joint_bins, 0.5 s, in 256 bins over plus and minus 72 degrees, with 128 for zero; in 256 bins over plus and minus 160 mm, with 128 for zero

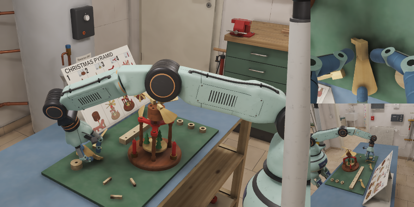R joints -25 65 42 -23 84 -23, 582 191 45, -11 -41 -90, 57 72 -40, 52, tips 0 -21 147, 18 11 146, -52 30 147. Torso joints 274. Base. Camera -161 903 738, 50 -75 -44, -83 -56 2

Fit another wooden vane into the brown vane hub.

129 126 134 126 123 125 93 128 128 128 128 128 128 128 128 128 128 128 128 128
